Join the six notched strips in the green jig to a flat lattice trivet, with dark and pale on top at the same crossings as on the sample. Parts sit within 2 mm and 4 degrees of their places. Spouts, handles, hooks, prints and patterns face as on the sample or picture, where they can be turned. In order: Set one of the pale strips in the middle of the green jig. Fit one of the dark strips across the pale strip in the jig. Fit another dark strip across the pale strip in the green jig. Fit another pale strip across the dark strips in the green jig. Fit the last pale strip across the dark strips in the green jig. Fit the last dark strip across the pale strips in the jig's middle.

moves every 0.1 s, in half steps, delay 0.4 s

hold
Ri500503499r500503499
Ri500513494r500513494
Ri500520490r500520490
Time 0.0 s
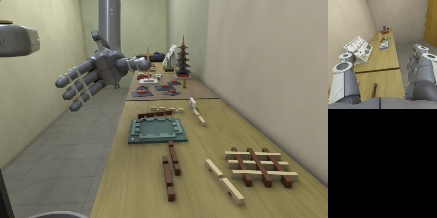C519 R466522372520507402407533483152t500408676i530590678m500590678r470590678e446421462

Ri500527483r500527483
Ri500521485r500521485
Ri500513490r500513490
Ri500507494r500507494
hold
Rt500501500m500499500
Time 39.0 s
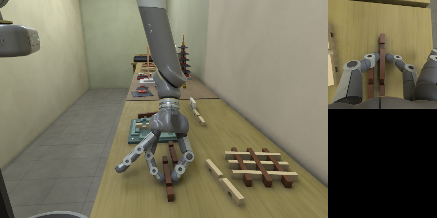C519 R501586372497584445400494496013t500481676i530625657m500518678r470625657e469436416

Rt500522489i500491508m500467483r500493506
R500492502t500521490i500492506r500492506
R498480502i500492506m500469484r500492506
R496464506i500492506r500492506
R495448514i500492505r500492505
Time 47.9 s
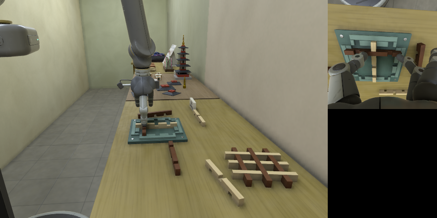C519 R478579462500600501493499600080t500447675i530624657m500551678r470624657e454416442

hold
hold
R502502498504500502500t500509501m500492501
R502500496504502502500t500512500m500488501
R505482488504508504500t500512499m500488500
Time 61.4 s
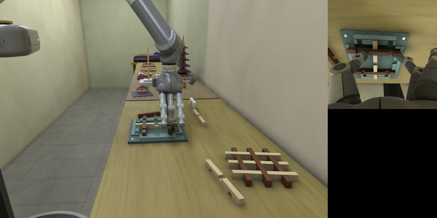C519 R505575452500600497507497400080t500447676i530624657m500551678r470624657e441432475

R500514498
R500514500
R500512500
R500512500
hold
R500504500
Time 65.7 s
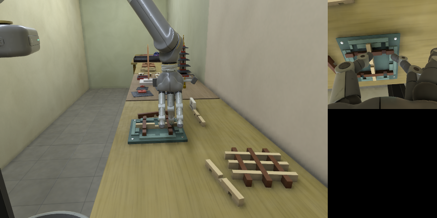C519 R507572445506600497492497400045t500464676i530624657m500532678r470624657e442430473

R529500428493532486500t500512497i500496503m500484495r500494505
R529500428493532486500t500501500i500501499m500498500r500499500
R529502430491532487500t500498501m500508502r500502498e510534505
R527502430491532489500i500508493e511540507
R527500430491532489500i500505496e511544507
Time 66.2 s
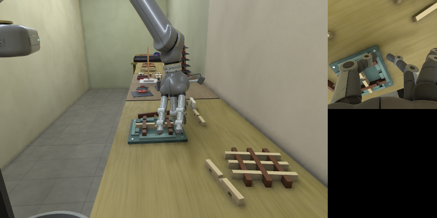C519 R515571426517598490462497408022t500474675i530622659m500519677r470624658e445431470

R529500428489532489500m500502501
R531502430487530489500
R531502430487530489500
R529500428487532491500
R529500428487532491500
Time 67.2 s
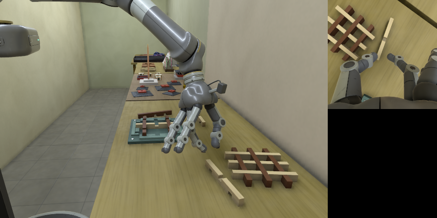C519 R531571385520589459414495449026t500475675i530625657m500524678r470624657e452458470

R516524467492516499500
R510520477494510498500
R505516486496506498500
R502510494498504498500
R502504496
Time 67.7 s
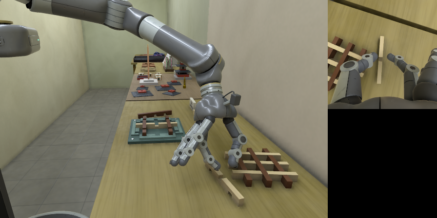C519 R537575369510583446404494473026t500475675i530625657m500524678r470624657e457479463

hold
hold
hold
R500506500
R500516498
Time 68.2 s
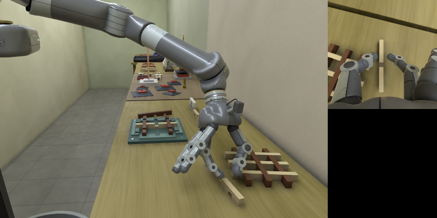C519 R539579366508582443403494477026t500475675i530625657m500524678r470624657e458486459

R500524498
R500526500
R500522500
R500518498
R500512500
R500508502
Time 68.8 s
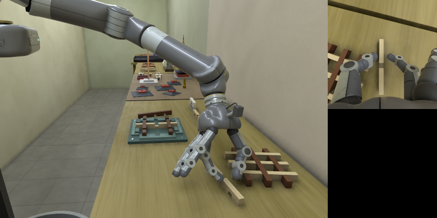C519 R539582366508582443403494477026t500475675i530625657m500524678r470624657e458487458

hold
hold
hold
Rt500504500m500495500
hold
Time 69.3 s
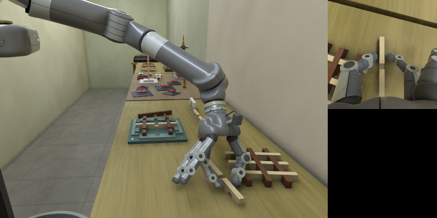C519 R539586366508582443403494477026t500475675i530625657m500524678r470624657e458490457

Rt500504500m500495500
Rt500504500m500495500
Rt500504500m500495500
Rt500504501m500495500
Rt500504501m500495500
Rt500506497i500497503m500488495r500498502
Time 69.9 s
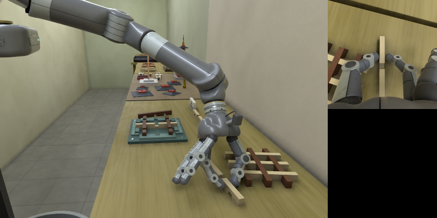C519 R539586366509582443403494477017t500478675i530625657m500518678r470624657e458490457

Rt500514493i500493506m500476488r500495505
Rt500521489i500493506m500467481r500493506
R500492500i500492506r500492506
R498480500t500521490i500492506m500467482r500492506
R496464506500496500500i500492506r500492506
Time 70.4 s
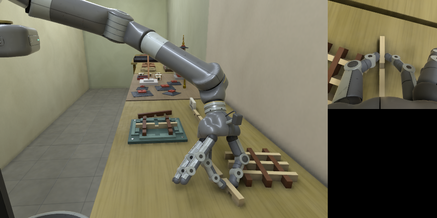C519 R539586366509582443403494477009t500482676i530624658m500514678r470624658e458490457

R495450512500490500500i500492505r500492505
R488446527500484500500i500492505r500492505e481454545
R479450548500476500500i500492505r500492505
R469464568498470500500i500492505r500492505
R464480583500468502500r500493504
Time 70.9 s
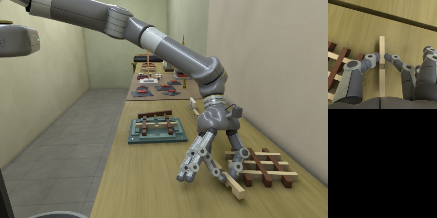C519 R538580367510582443403494475007t500483675i530611668m500513678r470612667e458487459

R460492587500468502500
R460498589500470500500
R461502591500470500500
R461500591500468502500r500498501
R462500587500470502500e463430521
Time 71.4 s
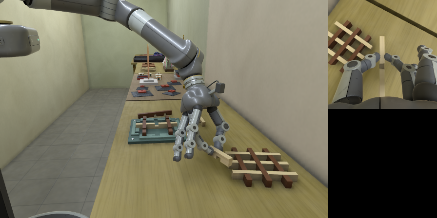C519 R531570384525582448413494450007t500483675i530600674m500513678r470600674e448470475

R466500581500472502500e471430510
R466502579500472502500e454466527
R464500583502470502500e424514554
R460500589502468500500
R461500591500468500500
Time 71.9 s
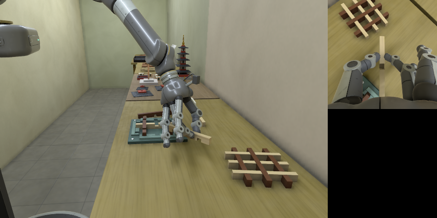C519 R521571410539582457432494427007t500483675i530599675m500513678r470598676e436451485

R464500589500468500500
R464500587500468500500
R462500589500468500500
R463500591500468502500
R464504587500468502500
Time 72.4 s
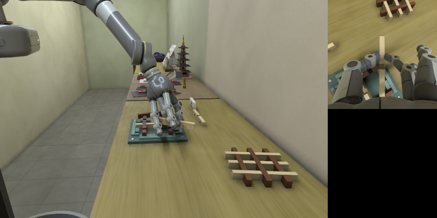C519 R510570434549582471457494410007t500483675i530599675m500513678r470597676e415453498

R468506577502470500500
R471510566502474500500
R480518550500478500500
R486522533500482500500
R491520519502488500500
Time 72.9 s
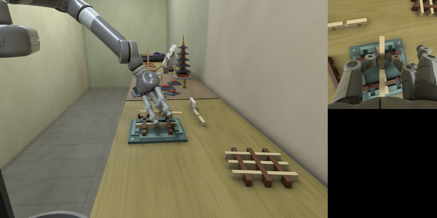C519 R500571459555583487486493401007t500483675i530599675m500513678r470597676e391459506

R495516510
R498510504500498502500
R500506500
hold
hold
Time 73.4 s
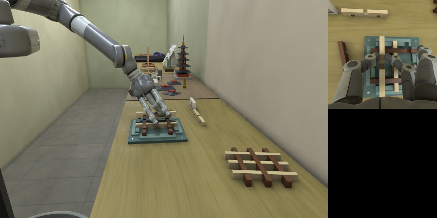C519 R496576470557582496502494400007t500483675i530599675m500513678r470597676e379468507

R502502498
R502508496502500498500
R502510496
R500508498500500500500
R500506500
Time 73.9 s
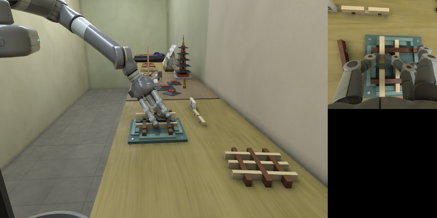C519 R496577470556583497503494400007t500483675i530599675m500513678r470597676e379469507

R500506500
R500506500
hold
hold
hold
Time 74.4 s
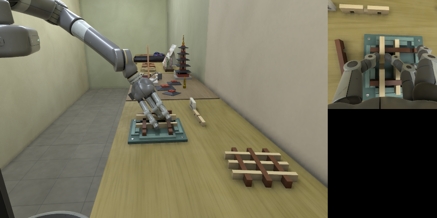C519 R496579469557582497503494400007t500483675i530599675m500513677r470597676e379472507

R500500500t500511496m500483493
R500498500t500501500m500499500
Rt500498500m500501500
R500498500500498500500t500497500m500502500
R502494498500492502500t500496499m500503499
R502490498500486506500t500492500i500507496m500509500r500508496
R502486498501478508500t500484500i500514491m500517500r500516491
R502482498499470510500t500477501i500514491m500523500r500516490
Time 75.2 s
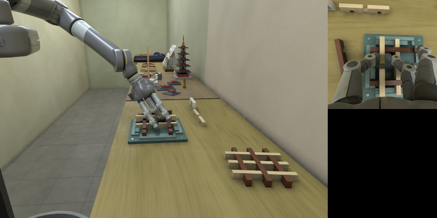C519 R496579470556582497503494400011t500481675i530599675m500516678r470597676e379472507

R502480498499468512500t500473501i500514490m500526500r500511492
R502480498499466514500t500481500i500512490m500519500r500505496
R502484498497466514500i500509492r500506495
R500490498495466512500i500506495r500507494e542488495
R498492500495466512500r500507495e542492493
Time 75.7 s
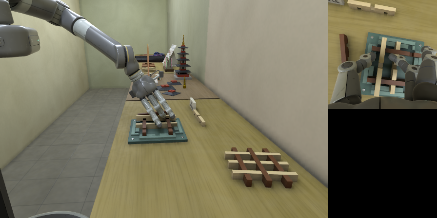C519 R496576469552586506520494402043t500466676i530611668m500532678r470612668e382473506

R496496498495466512500
R496498498495466512500
R496498500493466513500r500505496
R496500498491466511500r500505496
R496500498493466511500r500505496
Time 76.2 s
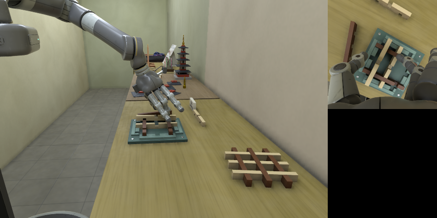C519 R496573469537591517551495414080t500447676i530624657m500550678r470614666e393469505

R494500500491466511500r500505495
R496500500491466509500r500504496e518496495
R494500500490466507500r500504496
R494500498488466507500
R496498500488468507500
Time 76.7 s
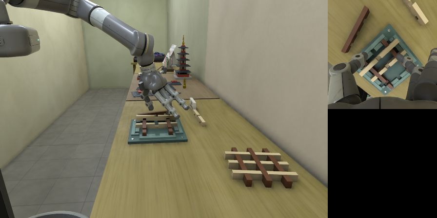C519 R494572469521596520577497436080t500447676i530624657m500551678r470621661e404465503

R498500502488468507500
R498502502486466505500
R498502500486466503500
R498504502488466503500e494510502
R500504502488468503500
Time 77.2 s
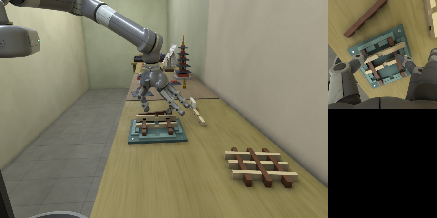C519 R492573469508599514594497465080t500447676i530624657m500551678r470621661e408463502

R500504502490474501500
R500502500492482501500
R498502500496490500500
R500500500498496500500
R500500500
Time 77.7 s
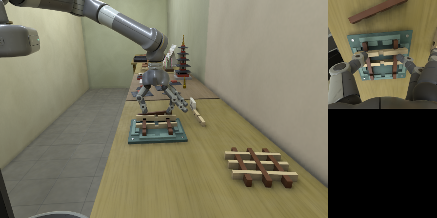C519 R492573469501600504600499498080t500447676i530624657m500551678r470621661e408464502

hold
hold
R500504500
R500512498
R500518498
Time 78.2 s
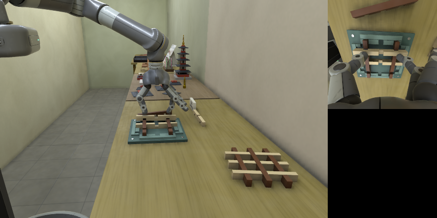C519 R492574469501600500600499507080t500447676i530624657m500551678r470621661e407464502

R500518500
R500516500
R500516500
R502514500m500501500
R502516500
R500518500
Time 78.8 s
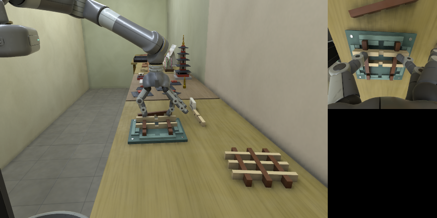C519 R492577469501600500600499507080t500447676i530624657m500550678r470621661e407466502

R498522500
R500528500t500500501m500503501
R498532500
R498536500
R498538500m500504502
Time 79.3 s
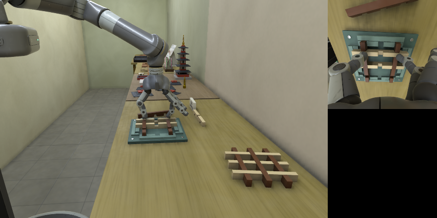C519 R492579469501600500600499507080t500447675i530624657m500550677r470621661e408467502

Rm500505502
R496538500t500502502m500505503
Rm500506503
hold
Rt500503501m500507503
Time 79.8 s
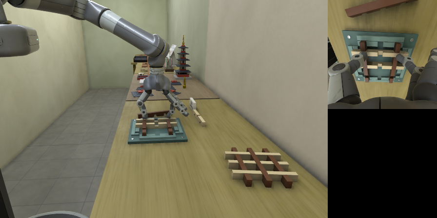C519 R492579469500600500600500507080t500445675i530624657m500549677r470621661e409467501

R502506502500500500500t500509500m500492501r500504496
R498512500t500512500m500488501
R502504502502500498500t500512500
R504480502504500498500t500512500m500488500
R527462510510500499500t500512500m500488500e520476493
R550460520518500501500t500513500m500488500
R568474527524500500500t500513500m500489500
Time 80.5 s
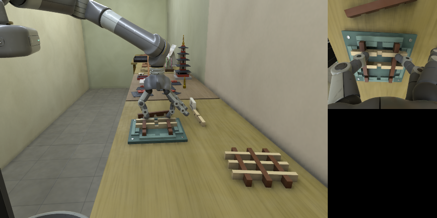C519 R492579470500600500600500507069t500452676i530624657m500545678r470620661e409467501

R578488530530498500500t500506498i500499501m500492498r500504496
R580496530532498500500t500515496i500495504m500479493r500501499e589496451
R580498530532500500500t500503499i500500499m500497499r500505496e584504448
R581502532534500499500t500509498i500497503m500489497r500503498e582510442
R581506534534500498500t500497502i500504497m500509504r500505496e580520438
